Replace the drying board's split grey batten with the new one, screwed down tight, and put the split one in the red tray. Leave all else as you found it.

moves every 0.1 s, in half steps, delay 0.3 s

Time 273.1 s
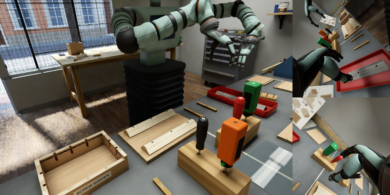C525 R567542407500600500556500417068t513499604i517580605m504580605e484520411 L621566466500600500559500581055t513495604i518427605m503427605e644497551

hold
hold
hold
hold
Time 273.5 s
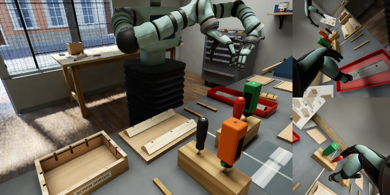C525 R567542407500600501556501417068t513499604i517580605m504580605e484520411 L621566466500600500559500581055t513495604i518427605m503427605e644497551

hold
hold
hold
hold
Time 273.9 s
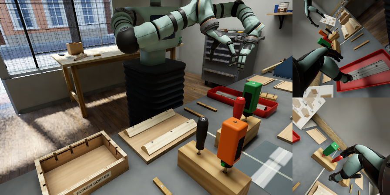C525 R567542407500600501556501417068t513499604i517580605m504580605e484520411 L621566466500600500559500581055t513495604i518427605m503427605e644497551

done
